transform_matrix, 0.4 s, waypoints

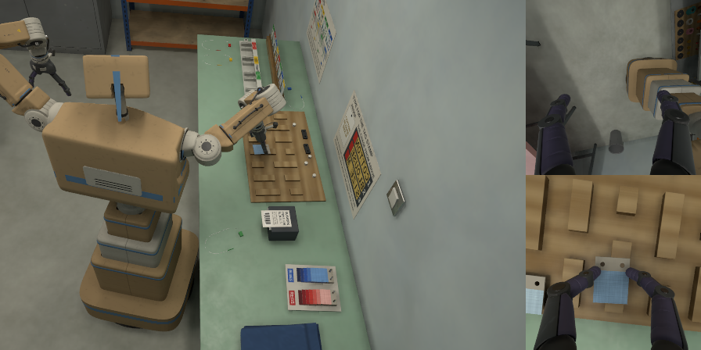R 409 -475 34, 13 -34 -93, -93 -36 0, 37, tips 0 -27 146, 0 26 147. L 290 414 234, 0 0 -100, 0 -100 0, 126, tips 0 75 146, 0 -74 147. Base. Camera -918 -448 1528, 62 -2 -79, 15 -98 15
right matrix: 0.332 -0.934 0.130 0.409 -0.871 -0.356 -0.338 -0.475 0.362 -0.001 -0.932 0.034; gripper: 0.037; thumb: 0.000 -0.027 0.146; index: 0.000 0.026 0.147
left matrix: 1.000 0.001 -0.002 0.290 0.001 -1.000 -0.001 0.414 -0.002 0.001 -1.000 0.234; gripper: 0.126; thumb: 0.000 0.075 0.146; index: 0.000 -0.074 0.147
base: 0.000 0.000 0.000

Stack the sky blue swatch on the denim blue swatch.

right matrix: 0.332 -0.934 0.130 0.409 -0.871 -0.356 -0.338 -0.475 0.362 -0.001 -0.932 0.059; gripper: 0.022; thumb: 0.000 -0.001 0.135; index: 0.000 -0.010 0.130
left matrix: 1.000 0.001 -0.001 0.290 0.001 -1.000 0.000 0.413 -0.001 0.000 -1.000 0.234
